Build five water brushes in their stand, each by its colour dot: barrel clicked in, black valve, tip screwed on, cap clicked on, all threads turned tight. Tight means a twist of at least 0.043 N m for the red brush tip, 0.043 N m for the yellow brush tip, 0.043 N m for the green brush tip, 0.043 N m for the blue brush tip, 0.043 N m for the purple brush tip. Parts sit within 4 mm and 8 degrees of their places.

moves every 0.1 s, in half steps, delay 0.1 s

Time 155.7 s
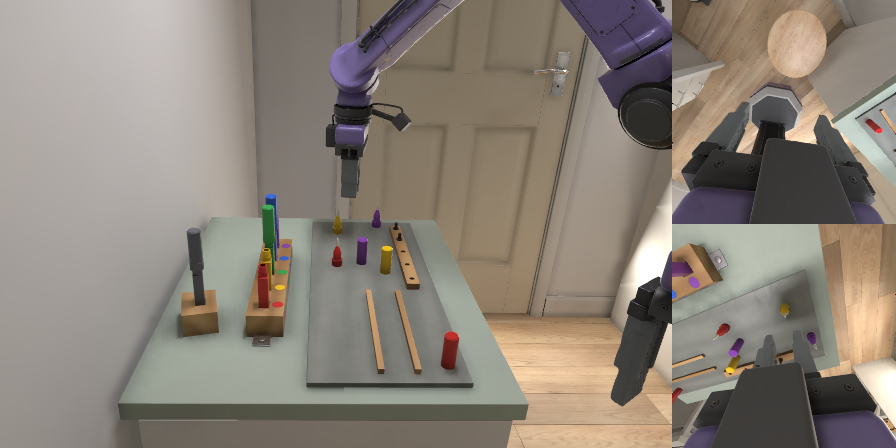C524 R512583474500600500512500599027e568476441 L565567314500600500442500582094e639475301

R576532559500464500500e500500503
R549520538500474500500e499502502
R526510519e497502500
Re498500499
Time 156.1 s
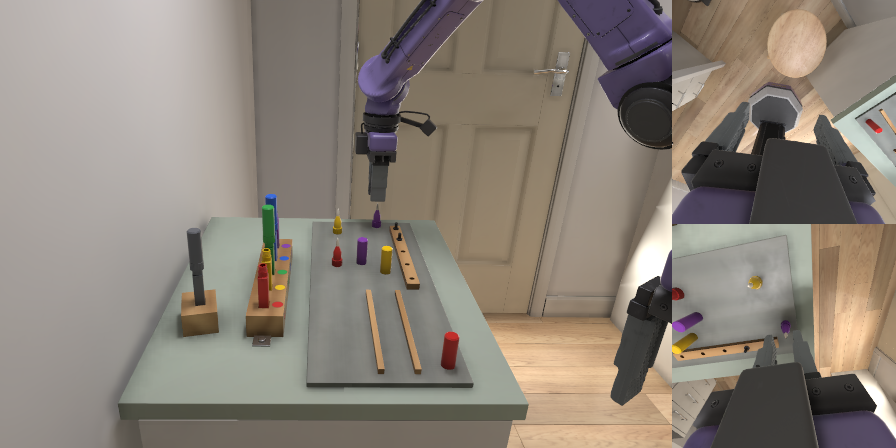C524 R523588483500600499494501600027e568475442 L565567314500600500442500582094e639475301

hold
hold
R500500500
R500516500
R500546500
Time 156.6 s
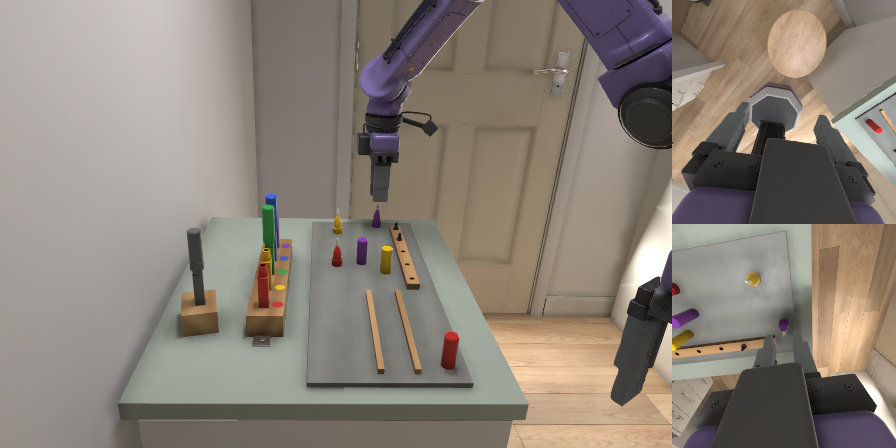C524 R524588484500600500493500600027e568475442 L565567314500600500442500582094e639475301

R500568500
R497576500
R499562502
R500544500502500501500
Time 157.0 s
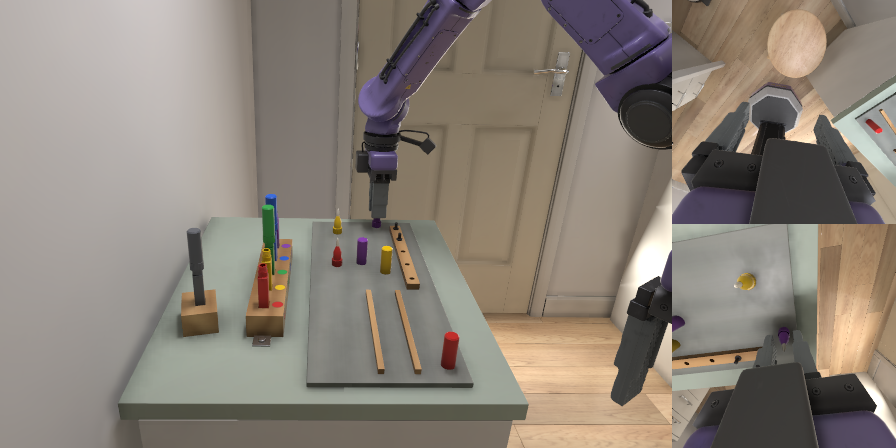C524 R524598484500600499493501600027e565480445 L565567314500600500442500582094e639475301

R501526498
hold
hold
hold
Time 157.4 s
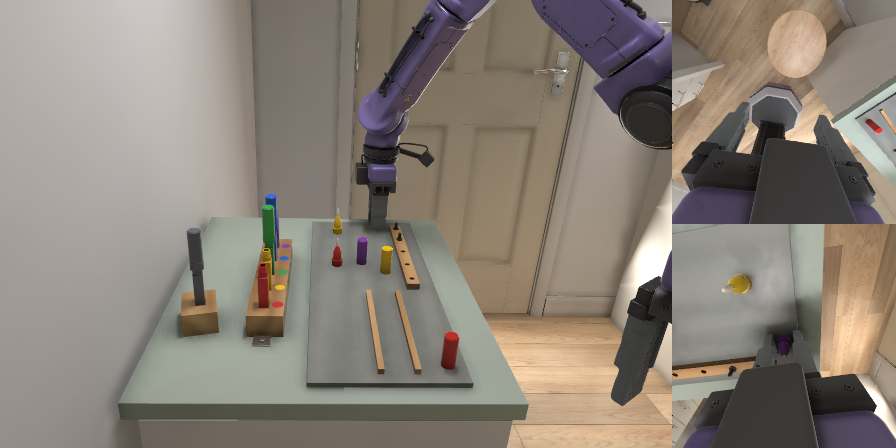C524 R524603484500600500493500600027e562483447 L565567314500600500442500582094e639475301

R500500500500500500474
hold
hold
hold
